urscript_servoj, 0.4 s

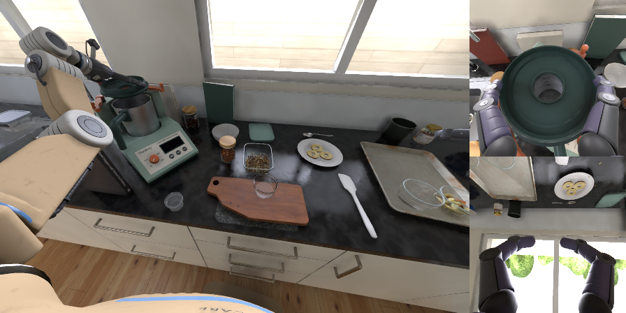R joints 123 71 -94 119 -70 -19 44, 507 -401 345, 82 0 -57, -1 100 0, 36, tips 0 -27 130, 0 26 130. L joints 76 25 36 54 -8 -84 58, 622 613 345, 78 8 -62, 9 -100 -2, 126, tips 0 82 141, 0 -83 141. Torso joints 586. Base. Head 14 43. Camera 98 22 561, 71 18 -69, 25 -97 0
servoj([2.1402, 1.2355, -1.6479, 2.0683, -1.2199, -0.3250, 0.7747]) # right
rq_move(182) # right
set_thumb([0.000, -0.027, 0.130]) # right
set_index([0.000, 0.026, 0.130]) # right
servoj([1.3295, 0.4323, 0.6242, 0.9405, -0.1362, -1.4677, 1.0059]) # left
rq_move(0) # left
set_thumb([0.000, 0.082, 0.141]) # left
set_index([0.000, -0.083, 0.141]) # left
set_torso([0.586])
set_base([0.000, 0.000, 0.0000])
set_head([0.2500, 0.7520])

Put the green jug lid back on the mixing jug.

servoj([2.1398, 1.2351, -1.6481, 2.0675, -1.2203, -0.3245, 0.7747]) # right
set_index([0.000, 0.026, 0.131]) # right
servoj([1.2390, 0.4260, 0.6985, 0.9559, -0.2477, -1.4112, 1.0692]) # left
set_thumb([0.000, 0.062, 0.148]) # left
set_index([0.000, -0.049, 0.151]) # left
set_base([0.000, 0.000, 0.0001])
set_head([0.2473, 0.7512])
